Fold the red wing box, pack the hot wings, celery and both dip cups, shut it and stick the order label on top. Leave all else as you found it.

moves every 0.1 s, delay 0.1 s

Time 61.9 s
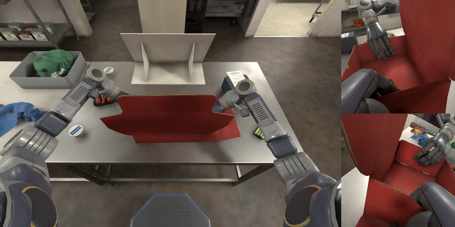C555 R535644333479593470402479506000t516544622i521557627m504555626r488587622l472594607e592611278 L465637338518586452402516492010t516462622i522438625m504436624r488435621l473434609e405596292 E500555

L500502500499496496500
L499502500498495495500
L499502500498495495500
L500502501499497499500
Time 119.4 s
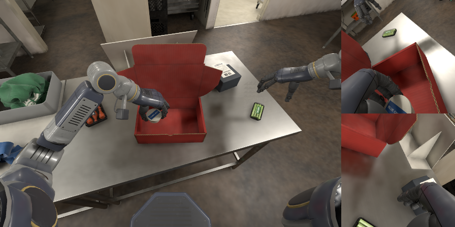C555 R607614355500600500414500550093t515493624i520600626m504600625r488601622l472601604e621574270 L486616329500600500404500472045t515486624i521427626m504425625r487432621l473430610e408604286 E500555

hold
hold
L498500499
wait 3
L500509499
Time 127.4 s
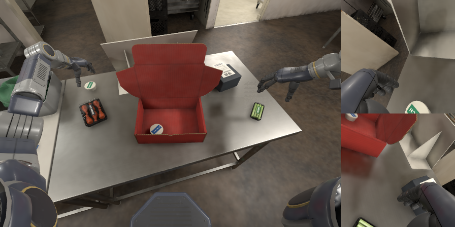C555 R607613354500600500414500550093t515493624i520600626m504600625r488601622l472601604e622574269 L394629398487599505465500406093t515508624i521399626m504399626r488399622l472400605e402585297 E500555

hold
hold
L500507500t500496500i500505500m500504500r500504500l500504502
L499517500
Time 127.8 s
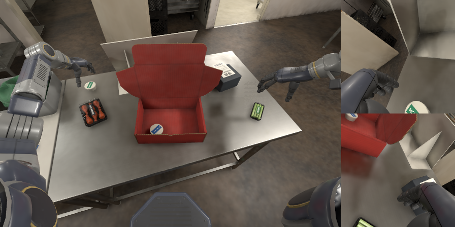C555 R607613354500600500414500550093t515493624i520600626m504600625r488601622l472601604e622574269 L394629398487599505465500406093t515507624i521399626m504399626r488399622l472400605e402585296 E500555

L499523500t500496500m500504500r500504500l500504502
L500524500t500496500i500504500m500504500r500504500l500504502
L500522499t500496500i500504500m500505500r500504500l500504502
L500517499t500496500i500504500r500504500l500504502e504501502
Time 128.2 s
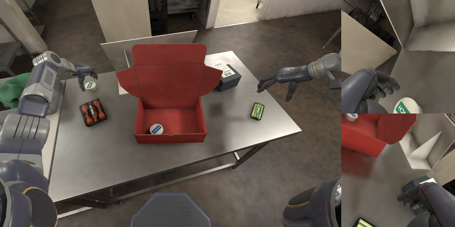C555 R607613354500600500414500550093t515493624i520600626m504600625r488601622l472601604e622574269 L394640399488599505465500406081t515502625i521406626m504405626r488404622l472406607e405588297 E500555

L500511499t500496500i500504500m500505500r500504500l500505502
L500506498t500496500i500504500m500505500r500504500l500505501
Li500504500m500505500r500504500l500506501
L500500499t500497500i500504500m500505500r500505500l500504500
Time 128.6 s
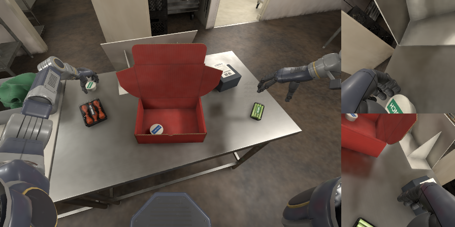C555 R607613354500600500414500550093t515493624i520600626m504600625r488601622l472601604e622574269 L394644398487599505464500407070t515496625i521412626m504412626r488410622l472413610e406589297 E500555

Lt500497500i500504500m500505500r500505500l500504500
Lt500497500i500504500m500505500r500505500l500504500
Lt500496500i500504500m500505500r500505500l500504500
Li500504500m500505500r500505500l500504500
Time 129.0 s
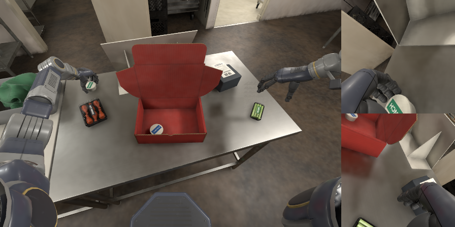C555 R607613354500600500414500550093t515493624i520600626m504600625r488601622l472601604e622574269 L394644399487599505464500407062t515494625i521416626m504417626r488415622l472418610e406588298 E500555

Lt500496500i500505500m500505500r500505500l500503500
Lt500496500i500505500m500505500r500505500l500504500
Lt500496500i500505500m500505500r500505500l500504500
Lt500496500i500505500m500506500r500505500l500504500
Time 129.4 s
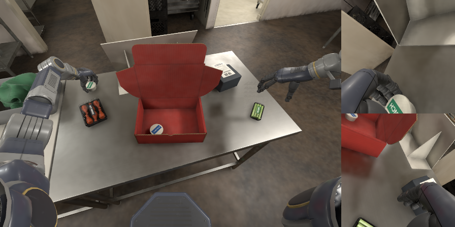C555 R607613354500600500414500550093t515493624i520600626m504600625r488601622l472601604e622574269 L394644399487599505465500407052t515489625i521421626m504423626r488421622l472422610e406588298 E500555

Lt500496500i500505500m500506500r500505500l500504500
Lt500501500i500506500m500500499r500505500l500504500
Li500506500r500505500l500504500
Lt500496499i500502499m500502499r499506500l500503500
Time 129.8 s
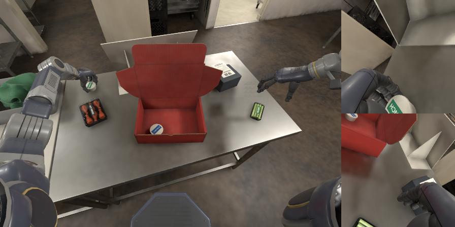C555 R607613354500600500414500550093t515493624i520600626m504600625r488601622l472601604e622574269 L394644399487599505465500407049t515490625i521427626m504425625r488428622l472428610e406588298 E500555

Lt500489499i500502499m500504500
Lt501484499i500504499m500505500
Lr500502499
L500497498t500487499i500507499m500506499r501503499l500502500
